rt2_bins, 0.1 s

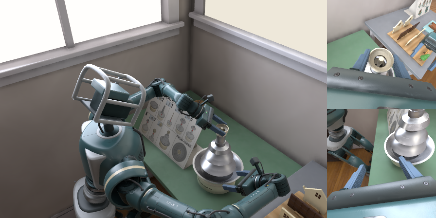R 453 -267 245, -35 75 -56, 90 43 2, 85. L 509 -65 339, 69 -47 -55, -56 -83 0, 56. Base. Camera -40 -912 1167, 25 77 -59, 94 -33 -3

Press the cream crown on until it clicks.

0 128 128 128 128 128 128 58 128 128 126 128 128 128 147 128 128 128
